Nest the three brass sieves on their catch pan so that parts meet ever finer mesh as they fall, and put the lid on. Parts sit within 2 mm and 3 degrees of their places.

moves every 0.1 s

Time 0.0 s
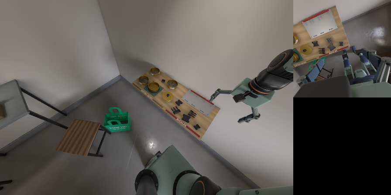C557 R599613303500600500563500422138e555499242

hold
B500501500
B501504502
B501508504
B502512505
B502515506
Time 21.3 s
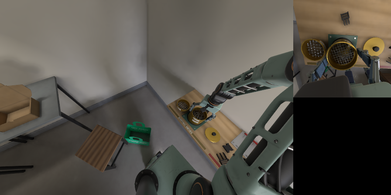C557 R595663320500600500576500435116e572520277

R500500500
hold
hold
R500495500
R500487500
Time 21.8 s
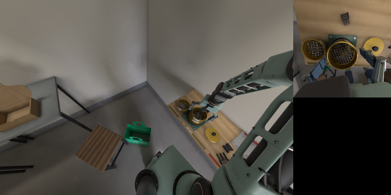C557 R595662320501600500576500435126e571520277

R499481502500498500500
R497479505500495500500
R491484513499493500500
R483492525499491500500
R477499533500491500500
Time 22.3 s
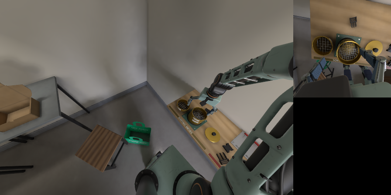C557 R591654326501600500582499443126e567517275

R474501539500492500500
R474501539500492500500
R476502537500491500500
R482507527500491500500
R489515516501491500500
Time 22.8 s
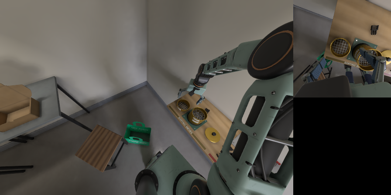C557 R578656346501600499591499459126e563524286

R495522508501491500500
R498525503501492500500
R500522501501494500500
R501514499
R500506499
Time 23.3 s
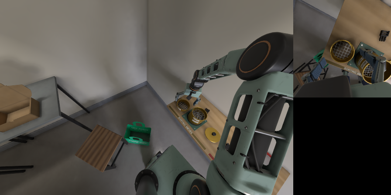C557 R577667348501600500595499469126e564531291

R500502499
R500500500500500500500
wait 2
R500506501500500501500
R500512501
R501518500
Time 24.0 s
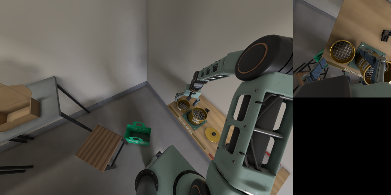C557 R577669348500600500595500469126e565533292

R501520500
R500517500
R500513500
R500508500
R500504500
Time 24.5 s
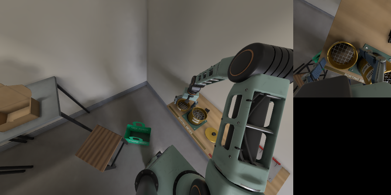C557 R577678348500600500595500469126e566538296

hold
hold
R500500500
hold
R500500500500500500467
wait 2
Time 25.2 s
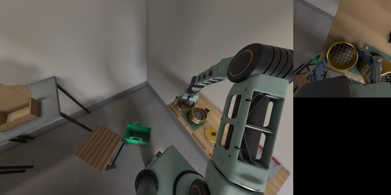C557 R577678348500600500595500469111e566538296

hold
hold
hold
R500498500
R500490500
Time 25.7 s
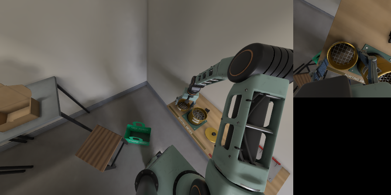C557 R577677348500600500595500469103e566538296

R500478500500501500500
R500464500500503500500
R500452500500505500500
R502448496499506501500
R506451491499506501500
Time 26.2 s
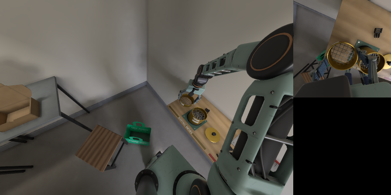C557 R578655347500600500592500461103e564525287

R515464479499507500500
R523477467499507500500
R527491459500507500500
R529501456500507500500
R526507462499507500500
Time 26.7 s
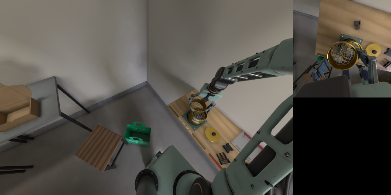C557 R590648327500600501586501449103e566514272

R521508470499507500500
R513507482499506500500
R505505492500505500500
R501504497500504500500
hold
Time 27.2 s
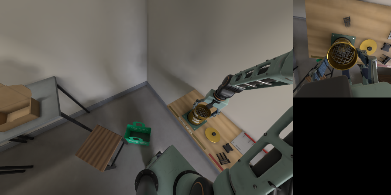C557 R595651320499600500581501441103e569514270

hold
hold
R500501500
R500503500499500499500
R499504500
R499505500
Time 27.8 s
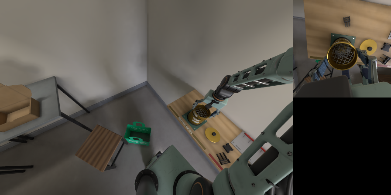C557 R595652320500600499581499441103e569514271

R500506499
R500506499
R500505500
R500505501
R500505500
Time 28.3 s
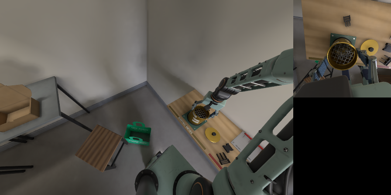C557 R595656320500600499581499441103e570516273

R500503500
hold
R500501500500500500500
hold
R500502500500500500523
hold
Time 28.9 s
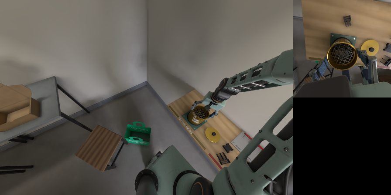C557 R595656320500600500581500441105e570516273

R500501500
hold
hold
R500495500
R500488500
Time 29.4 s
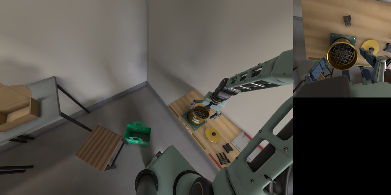C557 R595656320500600500581500441126e570516273

R502483497500501500500
R505482494500503500500
R512484483500505500500
R521487471500505500500
R529491462500505500500
